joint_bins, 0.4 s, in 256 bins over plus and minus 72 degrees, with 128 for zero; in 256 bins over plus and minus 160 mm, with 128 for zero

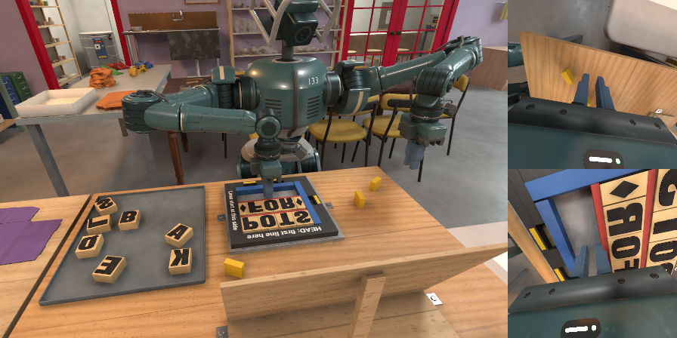R joints 99 40 -98 125 -86 84 -7, 347 -119 30, 0 0 -100, 100 2 0, 14. L joints 134 58 -124 119 -69 85 -36, 382 260 115, 0 1 -100, 100 2 0, 14. Torso joints 317. Base. Camera 978 -230 482, -86 10 -50, 13 99 -2

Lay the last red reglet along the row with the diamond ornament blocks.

128 129 128 130 128 128 130 32 127 128 130 131 127 128 118 120 128 128 128 128
